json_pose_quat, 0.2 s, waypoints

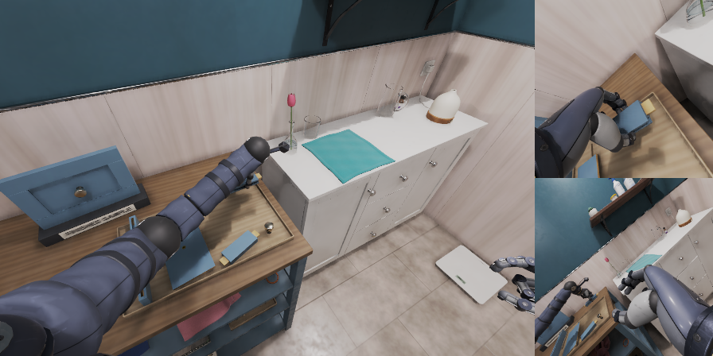R 410 -323 260, 13 97 -20, 99 -11 13, 36, tips 15 21 125, 24 72 125, 6 73 126, -10 40 66, -22 39 59. L 674 263 104, -6 6 -100, -72 -70 0, 39, tips 15 -20 124, 24 -73 125, 7 -74 125, -10 -41 58, -21 -40 53. Base. Head 16 43. Camera 130 23 666, 70 20 -68, 28 -96 0
{"right": {"position": [0.410, -0.323, 0.260], "rotation": [0.384, -0.550, -0.545, -0.502], "gripper": 0.036, "thumb": [0.015, 0.021, 0.125], "index": [0.024, 0.072, 0.125], "middle": [0.006, 0.073, 0.126], "ring": [-0.010, 0.040, 0.066], "little": [-0.022, 0.039, 0.059]}, "left": {"position": [0.674, 0.263, 0.104], "rotation": [0.018, -0.920, 0.389, 0.039], "gripper": 0.039, "thumb": [0.015, -0.020, 0.124], "index": [0.024, -0.073, 0.125], "middle": [0.007, -0.074, 0.125], "ring": [-0.010, -0.041, 0.058], "little": [-0.021, -0.040, 0.053]}, "base": [0.000, 0.000, 0.000], "head": [0.281, 0.752]}

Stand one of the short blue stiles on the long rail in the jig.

{"right": {"gripper": 0.037, "index": [0.024, 0.073, 0.125]}, "left": {"position": [0.675, 0.263, 0.130], "gripper": 0.024, "thumb": [0.017, -0.041, 0.119], "index": [0.023, -0.062, 0.123], "middle": [0.006, -0.063, 0.122], "ring": [-0.010, -0.041, 0.057], "little": [-0.021, -0.040, 0.052]}}
